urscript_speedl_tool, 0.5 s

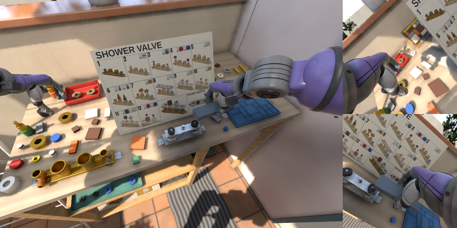R 150 379 330, 0 100 0, -37 0 93, 36, tips 15 22 124, 24 72 125, 6 73 125, -10 44 56. L -378 344 316, 0 100 0, 1 0 -100, 52, tips 15 -13 124, 23 -80 125, 6 -80 126, -10 -40 66. Base. Head 0 52. Camera 486, 0 78 62, 100 0 0

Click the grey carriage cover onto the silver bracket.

speedl(in_tool([0.202, -0.013, 0.016, 0.00, 0.00, 0.06]), a=5) # right
rq_move(199) # right
set_thumb([0.000, 0.000, 0.000]) # right
set_index([0.000, 0.000, 0.000]) # right
set_middle([0.000, 0.000, 0.000]) # right
set_ring([0.000, 0.000, 0.000]) # right
speedl(in_tool([0.000, 0.000, 0.000, 0.00, 0.00, 0.00]), a=5) # left
rq_move(116) # left
set_thumb([0.000, 0.000, 0.000]) # left
set_index([0.000, 0.000, 0.000]) # left
set_middle([0.000, 0.000, 0.000]) # left
set_ring([0.000, 0.000, 0.000]) # left
set_base([0.000, 0.000, 0.000])
set_head([0.00, 0.00])
